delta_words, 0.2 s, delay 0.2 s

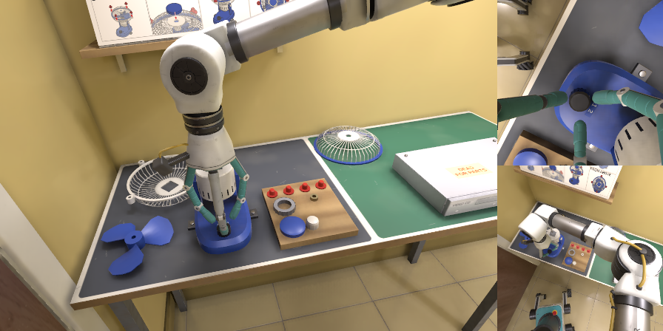R -80 393 385, 0 100 0, -17 0 99, 33, tips 0 -23 199, 20 12 200, -20 11 199. Base. Camera 454, -4 57 82, 100 8 0

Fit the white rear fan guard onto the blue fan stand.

R left 20 up 20 near 1 tipaway 6 ccw 2 tipleft 2 close 16t500508498i490494497m510494497 B500500500
